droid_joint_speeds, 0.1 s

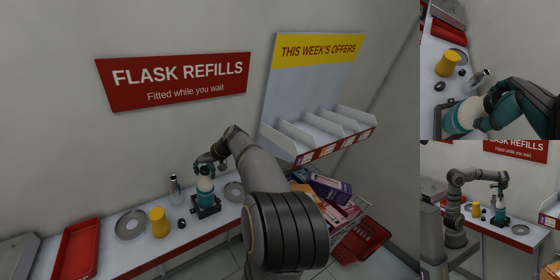R joints -3 -1 -27 108 36 60 -76, 440 -65 198, -2 -1 -100, 80 60 -2, 50, tips 13 8 105, 18 70 106, 4 70 105. Torso joints 520. Base. Camera 19 119 653, 75 -37 -54, -44 -90 0

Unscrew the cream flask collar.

[0.55, -0.36, 1.08, 0.38, -1.79, -0.75, 3.33, 0.37, 0.000, 0.000, 0.000, 0.000, 0.000, 0.000, 0.000, 0.000, 0.000, 0.000, 0.000, 0.000, 0.00]
